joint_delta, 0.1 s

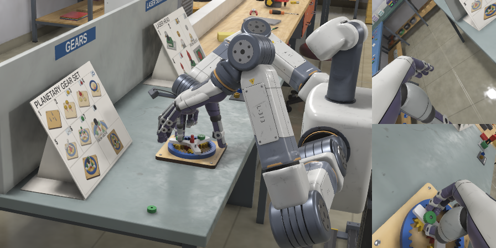R joints 119 28 -122 104 -92 97 -37, 532 -203 54, 0 0 -100, 26 -97 0, 20, tips 14 27 125, 24 61 126, 6 62 127, -10 40 66, -22 40 59. L joints 153 87 -88 107 100 -116 23, 322 457 339, 0 0 -100, -100 0 0, 96, tips 15 12 123, 21 -106 124, 4 -106 125, -13 -107 122, -28 -104 102. Torso joints 574. Camera 42 1581 828, 24 -90 -37, -96 -27 5

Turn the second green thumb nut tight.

R466459512385623579673483t503516495i498494497m500493496r500500498l501500498 L500500500500500500500500
